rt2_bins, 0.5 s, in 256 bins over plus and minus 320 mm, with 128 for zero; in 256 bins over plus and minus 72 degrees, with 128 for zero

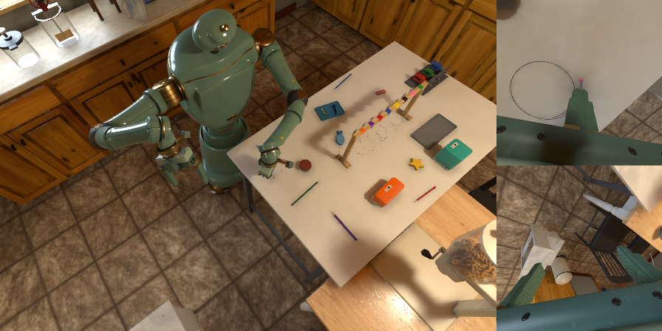R 511 -363 310, 48 -1 -87, 61 73 33, 110. L 540 -47 19, 1 0 -100, 44 -90 1, 0. Base. Camera 979 -382 1153, -42 22 -88, 57 82 -6

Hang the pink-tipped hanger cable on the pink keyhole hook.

0 128 128 128 128 128 128 0 126 131 166 127 118 125 253 128 128 128
